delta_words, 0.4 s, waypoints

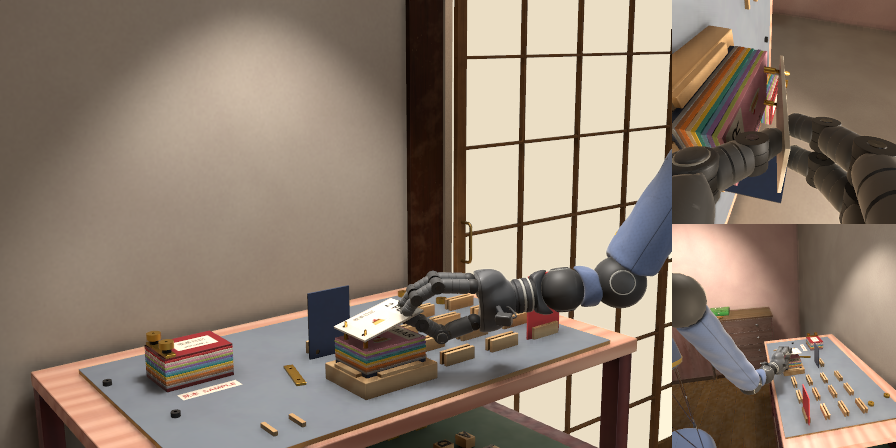R 120 424 1337, -99 11 -5, -10 -99 -11, 0, tips 0 -11 176, 15 10 178, -15 10 178. Base. Camera 552, 0 20 98, 100 2 0

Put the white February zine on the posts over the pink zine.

R up 1 near 2 tipaway 2 tipright 3t500521489i500483492m500483492
